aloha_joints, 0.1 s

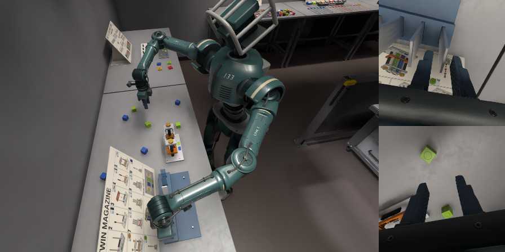R joints 102 63 -112 111 -88 78 81, 418 -299 170, -1 0 -100, -57 -82 1, 40. L joints 79 34 -74 40 76 -90 -15, 613 379 153, -1 0 -100, 34 94 0, 26. Torso joints 500. Base. Camera 626 581 919, -34 -58 -74, -86 51 -1
[1.376, 0.589, -1.284, 0.701, 1.328, -1.568, -0.260, 0.24, 1.781, 1.106, -1.952, 1.936, -1.540, 1.366, 1.418, 0.36, 0.500, 0.000, 0.000, 0.000]

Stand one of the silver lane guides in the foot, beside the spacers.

[1.366, 0.590, -1.282, 0.702, 1.326, -1.558, -0.260, 0.24, 1.781, 1.106, -1.953, 1.936, -1.540, 1.365, 1.418, 0.36, 0.500, 0.000, 0.000, 0.000]
